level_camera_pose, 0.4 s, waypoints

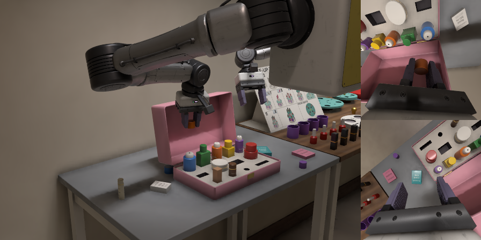R 261 366 1414, 13 86 -50, -97 0 -25, 68. L 28 385 1231, -6 97 21, -96 0 -29, 28. Base. Camera 580, 0 29 96, 100 1 0
R565591603513586450403500475068 L507596558494597521404500471028 B500500500

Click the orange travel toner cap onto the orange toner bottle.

R574619605506574433400500492068 L524607568487598518418500443000
